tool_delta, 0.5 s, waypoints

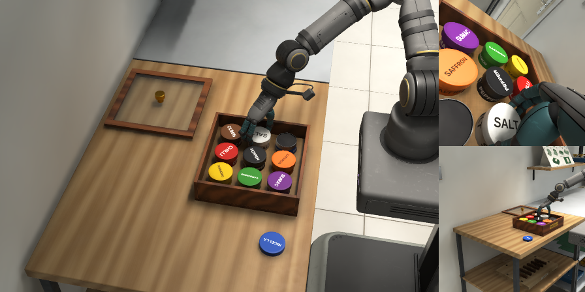R 92 1010 1021, 0 100 0, -79 0 -61, 49, tips 13 6 105, 19 69 105, 3 68 105. Base. Camera 1887, 0 72 70, 100 1 0

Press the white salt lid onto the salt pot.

R500499512500500500485t504544486i499471492m500484496 B500500500
